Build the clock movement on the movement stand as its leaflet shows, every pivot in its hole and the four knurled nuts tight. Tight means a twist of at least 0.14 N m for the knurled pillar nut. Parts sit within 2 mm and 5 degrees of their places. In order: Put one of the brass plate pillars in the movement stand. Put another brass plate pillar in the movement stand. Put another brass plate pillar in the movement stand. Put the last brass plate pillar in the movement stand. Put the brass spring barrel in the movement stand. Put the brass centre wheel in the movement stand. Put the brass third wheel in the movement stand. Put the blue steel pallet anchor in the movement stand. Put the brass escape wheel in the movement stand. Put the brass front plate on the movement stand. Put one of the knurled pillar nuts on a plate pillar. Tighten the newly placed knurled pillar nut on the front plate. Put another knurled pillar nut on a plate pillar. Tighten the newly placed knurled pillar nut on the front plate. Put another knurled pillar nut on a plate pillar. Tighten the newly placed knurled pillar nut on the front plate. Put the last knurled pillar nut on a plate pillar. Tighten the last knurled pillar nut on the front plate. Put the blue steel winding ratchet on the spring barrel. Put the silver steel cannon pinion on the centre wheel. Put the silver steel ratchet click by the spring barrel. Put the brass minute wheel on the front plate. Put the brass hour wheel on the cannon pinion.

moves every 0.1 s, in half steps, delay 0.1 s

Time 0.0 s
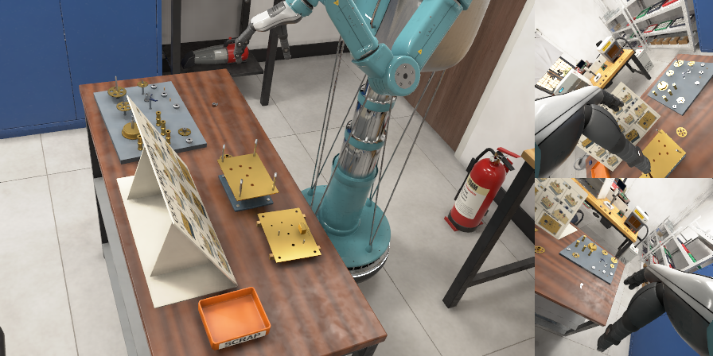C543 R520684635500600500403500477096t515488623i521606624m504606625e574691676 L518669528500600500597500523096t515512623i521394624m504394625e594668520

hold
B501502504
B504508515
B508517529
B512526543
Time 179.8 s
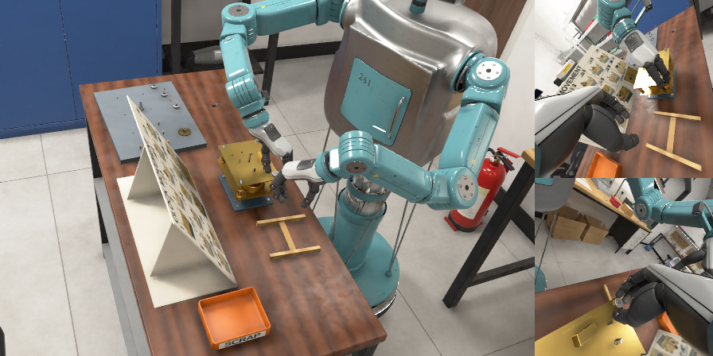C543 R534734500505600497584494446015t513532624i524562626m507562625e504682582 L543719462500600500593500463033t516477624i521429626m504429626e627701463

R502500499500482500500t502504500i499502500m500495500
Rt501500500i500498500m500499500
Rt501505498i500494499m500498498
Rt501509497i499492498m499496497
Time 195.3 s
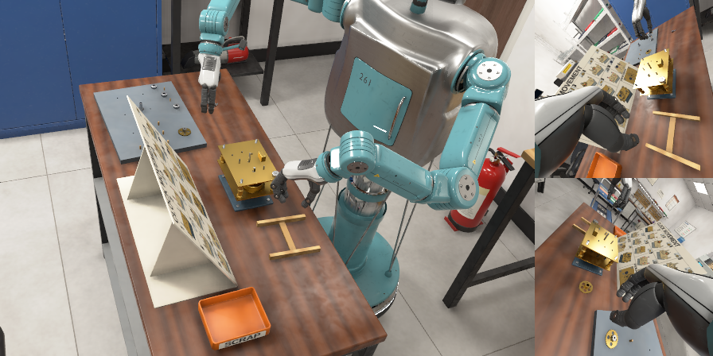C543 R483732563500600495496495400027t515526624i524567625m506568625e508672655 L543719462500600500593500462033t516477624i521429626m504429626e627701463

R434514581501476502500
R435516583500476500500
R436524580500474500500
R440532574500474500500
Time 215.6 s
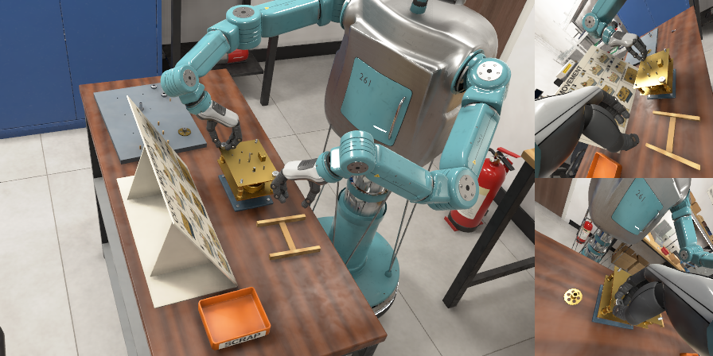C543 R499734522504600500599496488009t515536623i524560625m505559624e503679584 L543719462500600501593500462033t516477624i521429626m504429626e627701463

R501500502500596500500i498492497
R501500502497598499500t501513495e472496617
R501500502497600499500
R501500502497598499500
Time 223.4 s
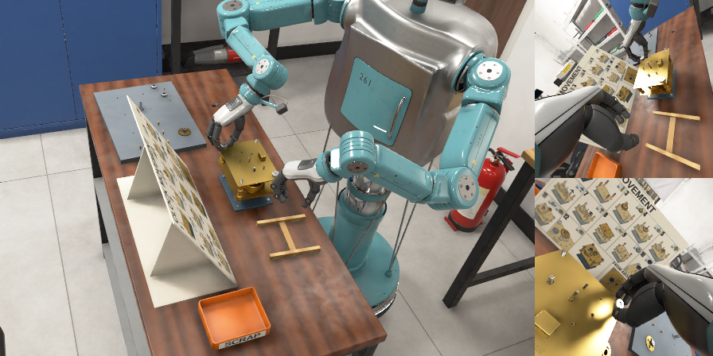C543 R500734522495600498413495451016t514532624i524563625m506562624e498686606 L543719462500600500593500463033t516477624i521429626m504429626e627701463

R499500503500418500500
R499500503499408498500
R496500502499406498500
R498500501499410498500t500499501m500502501e498468531
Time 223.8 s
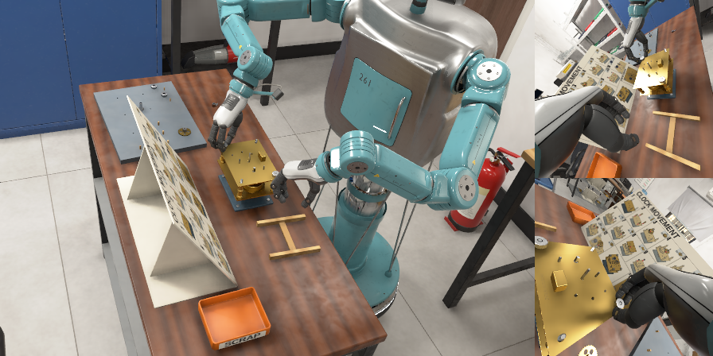C543 R500734523498600497463496407016t514532623i524563625m506562624e497682619 L543719462500600500593500462033t516477624i521429626m504429626e627701463

R498500501497418499500
R496498500497424499500
R496500500500424500500t500499500i500501500
R497498497500422500500t501499500m501501500
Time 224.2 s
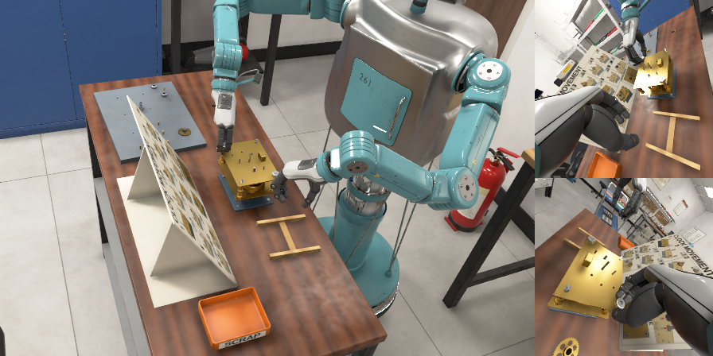C543 R500734523500600496520496402018t514531624i524563625m506564625e496679619 L543719462500600500593500463033t516477624i521429626m504429626e627701463

R499500498499416498500
R499500498499410498500
R501500497500404500500
R501500497500402500500t500499500e515500394
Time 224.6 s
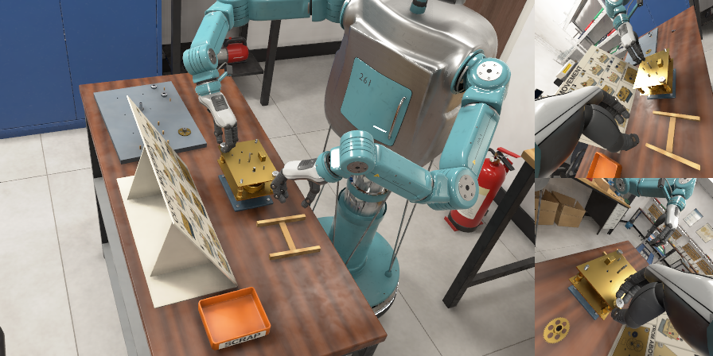C543 R499734523504600496568495427019t515530624i524564625m507564625e497683605 L543719462500600500593500463033t516477624i521429626m504429626e627701463

R501500497500402500500
R499500498501402502500i500501500e535482375
R499500498501412502500t500503501i500497501m500495501
R499498498501430502500m500495501
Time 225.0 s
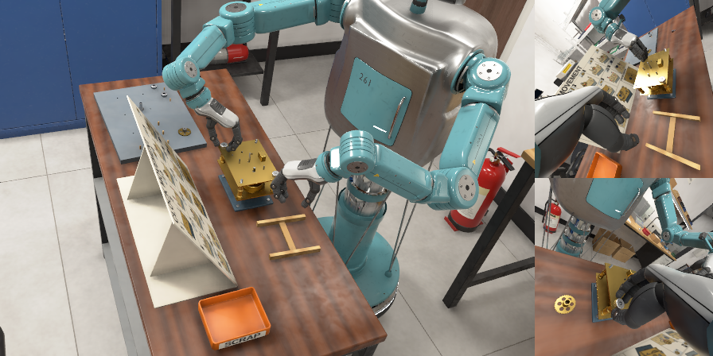C543 R499734522506600499599494489020t515529624i524564625m507564625e504681581 L543719462500600500593500463033t516477624i521429626m504429626e627701463

R500500500502456504500t500503501i500495500m500495500
R501500502502480504500t500505500i500494499m500496499
Rt500503499i499497499
R498500501t501509497i499496499m500495498
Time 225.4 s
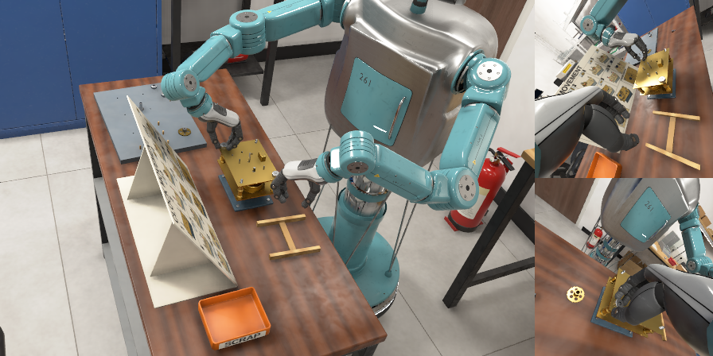C543 R500734522506600500599495516012t515532625i524559625m507559626e508680574 L543719462500600500593500462033t516477624i521429626m504429626e627701463

Rt502514495i498494498m499493497
Rt502516495i499492498m499492496
R498500501502510499500i498491497m499491496
R498498501500530500500t501512496i499493497m500492496
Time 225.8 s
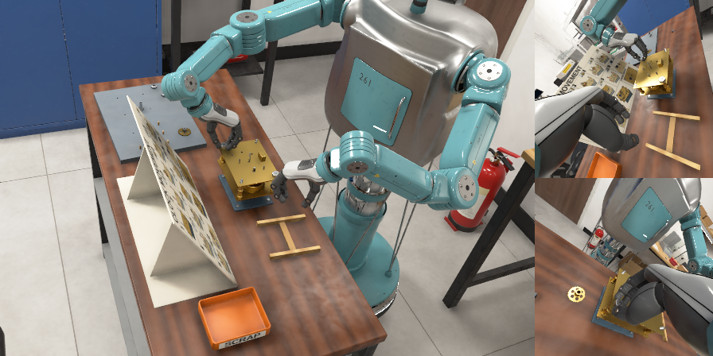C543 R500734522505600500599495515009t515535624i524559626m506558625e508680574 L543719462500600500593500462033t516477624i521429626m504429626e627701463

R499500503500554500500t501511496m500493497e461504574
R499500503500578500500t501512496
R499500503500594500500t502514496i498492498m500492497
R499498503498598501500t503516495m500491496e467502626
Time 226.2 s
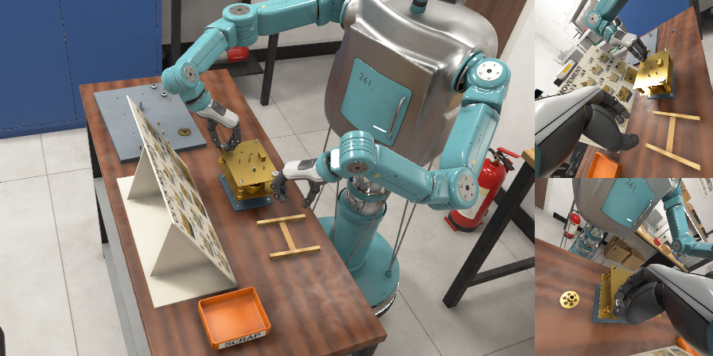C543 R499734522504600499596496472009t513535624i524559625m506558625e500682593 L543719462500600501593500462033t516477624i521429626m504429626e627701463

R500498504497598499500t505517494i498491497
R500500504499600498500t508516495m499491496
R502500504499594498500i498489496
R503500503499586498500e497472562
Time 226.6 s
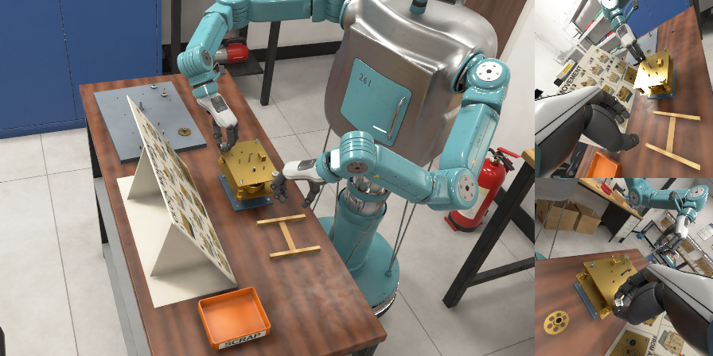C543 R499734522502600497554496416008t513536624i525560626m506557625e496680614 L543719462500600501593500462033t516477624i521429626m504429626e627701463

R503500503499578498500
R505500502497574499500e501488530
R507500501498572501500e504520520
R507500501500574500500i496488496m500495498e507546506
